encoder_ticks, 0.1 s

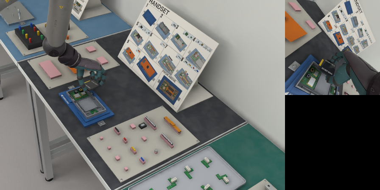R joints 7 69 18 115 28 -51 -40, 492 30 67, 5 -23 -97, 100 2 5, 47, tips 15 16 124, 24 78 125, 6 78 125, -10 43 56, -22 42 51. Torso joints 864. Base. Camera -64 -952 979, 48 59 -64, 81 -58 7
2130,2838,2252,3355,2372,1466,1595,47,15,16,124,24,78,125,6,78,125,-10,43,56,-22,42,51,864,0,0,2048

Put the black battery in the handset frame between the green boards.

2156,2859,2217,3412,2312,1390,1630,33,16,30,122,23,71,124,6,70,123,-10,43,56,-22,42,51,864,0,0,2048
